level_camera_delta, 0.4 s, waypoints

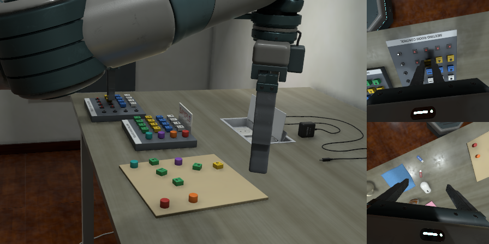R 133 251 672, 0 100 0, 21 0 98, 128. L -255 474 1746, 0 100 0, -30 0 95, 21. Base. Camera 534, 2 31 95, 100 -5 0

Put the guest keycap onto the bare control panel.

R500500500500500500500 L500516500500500500479 B500500500
